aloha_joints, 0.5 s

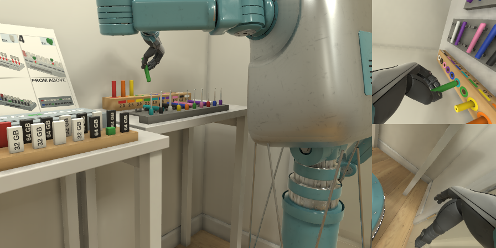R joints -31 9 0 78 -26 4 35, 151 -290 422, 1 0 -100, 100 1 1, 96, tips 15 -12 123, 21 106 124, 4 106 125. L joints 92 66 -72 117 71 -50 -29, 582 243 964, 60 19 -78, -31 95 -1, 10, tips 15 -34 125, 23 -60 126, 6 -60 126. Torso joints 200. Base. Camera -417 802 962, 78 -59 -19, -60 -80 2
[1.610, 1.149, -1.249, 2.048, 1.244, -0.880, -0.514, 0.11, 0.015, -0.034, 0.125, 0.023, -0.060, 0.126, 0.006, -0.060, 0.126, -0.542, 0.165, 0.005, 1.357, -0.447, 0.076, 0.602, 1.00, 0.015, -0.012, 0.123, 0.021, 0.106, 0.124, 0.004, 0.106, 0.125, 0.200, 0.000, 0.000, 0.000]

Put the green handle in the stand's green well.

[1.387, 1.122, -1.270, 2.083, 0.576, -0.724, -0.263, 0.00, 0.016, -0.045, 0.121, 0.023, -0.055, 0.124, 0.006, -0.055, 0.124, -0.542, 0.165, 0.005, 1.356, -0.447, 0.077, 0.602, 1.00, 0.015, -0.012, 0.123, 0.021, 0.106, 0.124, 0.004, 0.106, 0.125, 0.200, 0.000, 0.000, 0.000]
